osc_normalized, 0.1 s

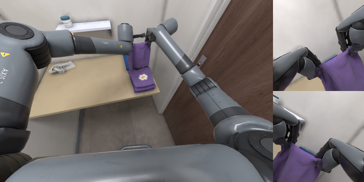R 790 -128 282, 28 22 -93, 94 15 31, 2, tips 13 33 123, 24 49 125, 6 54 125, -13 49 122. L 769 -11 278, 33 -13 -94, -94 -14 -31, 0, tips 19 -41 123, 24 -57 126, 6 -55 126, -13 -48 121. Base. Head -4 55. Camera 122 -5 628, 57 -4 -82, -7 -100 0

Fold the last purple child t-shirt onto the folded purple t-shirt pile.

[0.000, 0.000, 0.000, 0.000, 0.000, 0.000, 1.00, 0.000, 0.000, 0.000, 0.000, 0.000, 0.000, 0.000, 0.000, 0.000, 0.000, 0.000, 0.000, 0.000, 0.000, 0.000, 0.000, 0.000, 0.000, 1.00, 0.000, 0.000, 0.000, 0.000, 0.000, 0.000, 0.000, 0.000, 0.000, 0.000, 0.000, 0.000, 0.000, 0.000, 0.000, 0.000, 0.000]
